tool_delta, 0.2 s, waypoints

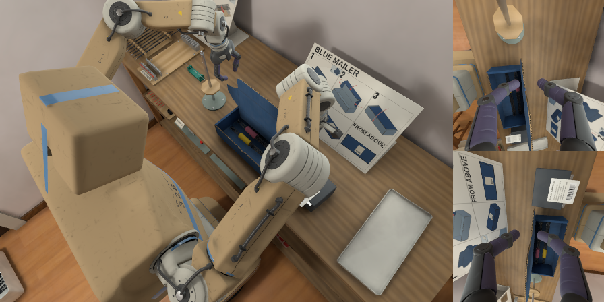R 167 772 442, 10 99 11, -75 15 -64, 29, tips 0 -23 146, 0 23 146. L -82 780 732, 12 99 10, 75 -16 64, 30, tips 0 24 146, 0 -23 147. Base. Camera 1029, -11 88 46, 99 12 0

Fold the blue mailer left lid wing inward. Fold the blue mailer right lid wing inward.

R501500506501502500501t500500500i500500500 L500500500500500500501i500500500 B500500500
